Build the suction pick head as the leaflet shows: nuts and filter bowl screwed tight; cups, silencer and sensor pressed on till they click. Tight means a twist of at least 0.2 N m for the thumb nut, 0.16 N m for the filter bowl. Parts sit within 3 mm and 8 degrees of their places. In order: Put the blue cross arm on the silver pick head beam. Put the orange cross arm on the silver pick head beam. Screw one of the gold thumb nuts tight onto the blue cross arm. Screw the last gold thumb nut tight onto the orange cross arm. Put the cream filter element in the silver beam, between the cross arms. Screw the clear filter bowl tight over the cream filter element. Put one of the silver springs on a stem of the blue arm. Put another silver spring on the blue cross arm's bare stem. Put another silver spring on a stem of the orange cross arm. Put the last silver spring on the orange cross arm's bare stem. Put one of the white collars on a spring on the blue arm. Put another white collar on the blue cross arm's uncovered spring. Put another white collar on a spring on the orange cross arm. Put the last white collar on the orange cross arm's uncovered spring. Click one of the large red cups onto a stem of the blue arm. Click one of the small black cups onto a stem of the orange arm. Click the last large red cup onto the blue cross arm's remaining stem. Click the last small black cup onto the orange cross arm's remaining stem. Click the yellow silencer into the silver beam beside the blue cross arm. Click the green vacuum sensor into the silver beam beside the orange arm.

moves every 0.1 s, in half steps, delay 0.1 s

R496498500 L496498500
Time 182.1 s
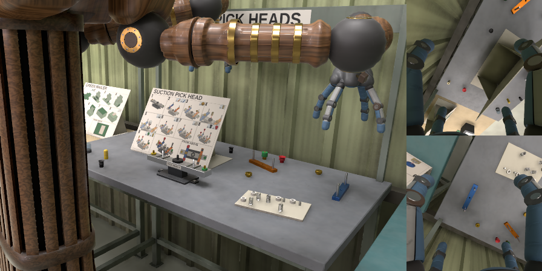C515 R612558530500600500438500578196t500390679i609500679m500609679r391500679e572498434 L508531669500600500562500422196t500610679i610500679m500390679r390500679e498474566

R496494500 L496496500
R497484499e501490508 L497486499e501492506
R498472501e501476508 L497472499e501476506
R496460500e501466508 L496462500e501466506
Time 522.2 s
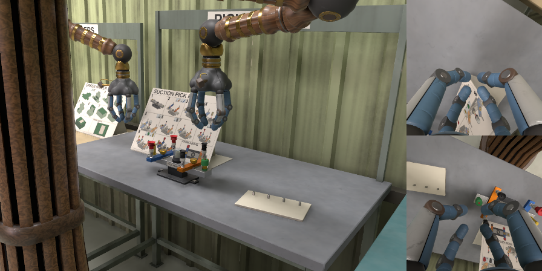C515 R507565539500600500454500589044t500468679i532500679m500531679r468500679e567472456 L412589653500600500447500585025t500522678i523500679m500478678r478500679e317475651

R517508469
R508508483
hold
hold
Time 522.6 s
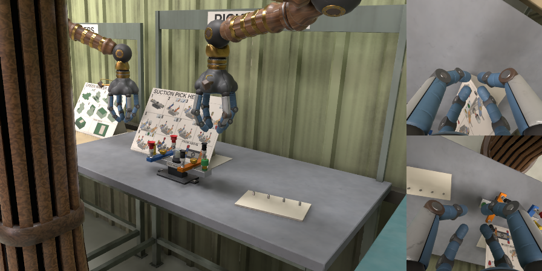C515 R509566535500600500454499589044t500468679i532500679m500531679r468500679e566471450 L412588653500600500447500584025t500522678i523500679m500478678r478500679e317475652

hold
hold
hold
hold
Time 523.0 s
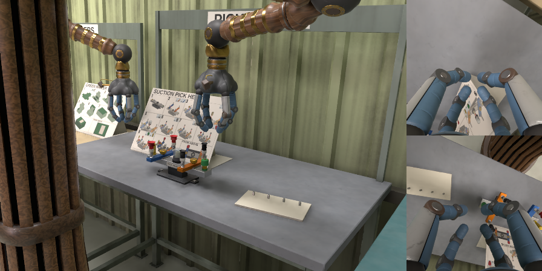C515 R509566535500600500454500589044t500468679i532500679m500531679r468500679e566471450 L412589653500600500447500585025t500522678i523500679m500478678r478500679e317475652

hold
hold
R499500498
hold
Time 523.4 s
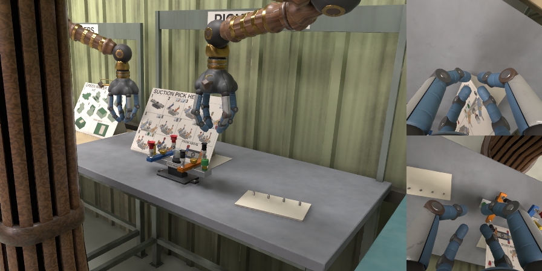C515 R509566535500600500454500589044t500468679i532500679m500531679r468500679e566471450 L412589653500600500447500585025t500522678i523500679m500478678r478500679e317475652

hold
hold
hold
hold
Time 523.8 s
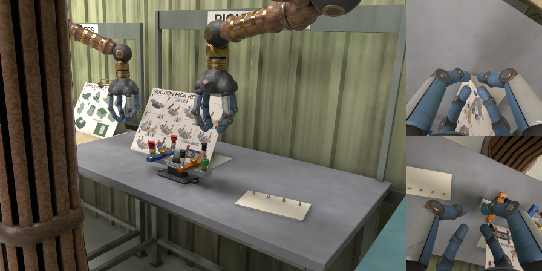C515 R509566535500600500454500589044t500468679i532500679m500531679r468500679e566471450 L412589653500600500447500585025t500522678i523500679m500478678r478500679e317475652

done
